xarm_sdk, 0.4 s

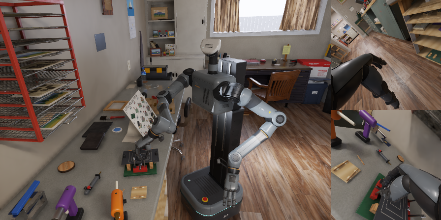R 621 161 861, 1 1 -100, 93 -36 0, 7, tips 17 35 123, 25 60 124, 6 58 124, -14 42 57. L 240 435 634, 0 0 -100, -71 -70 0, 96, tips 17 13 122, 29 -106 123, 6 -107 125, -18 -107 121. Base. Camera 902 1078 1568, -38 -83 -41, -90 43 -4
right.set_servo_cartesian([621.5, 160.8, 860.5, 179.8, -0.6, 69.0])
right.set_gripper_position(65)
right.move_thumb(17.0, 34.9, 122.8)
right.move_index(24.7, 59.8, 123.7)
right.move_middle(5.6, 57.5, 124.3)
right.move_ring(-13.5, 42.4, 56.5)
left.set_servo_cartesian([239.5, 435.2, 634.0, 179.8, -0.1, -45.3])
left.set_gripper_position(850)
left.move_thumb(16.9, 12.7, 121.9)
left.move_index(29.1, -106.0, 123.5)
left.move_middle(5.6, -106.9, 124.6)
left.move_ring(-18.0, -107.0, 121.0)
base.move(0.0, 0.0, 0.0)

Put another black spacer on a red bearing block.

right.set_servo_cartesian([620.5, 161.2, 857.9, 179.8, -0.6, 69.0])
right.set_gripper_position(0)
right.move_thumb(17.6, 47.4, 118.7)
right.move_index(24.6, 54.3, 122.3)
right.move_middle(5.6, 48.8, 120.3)
right.move_ring(-13.3, 41.7, 56.9)
left.set_servo_cartesian([239.5, 435.1, 634.0, 179.8, -0.1, -45.3])
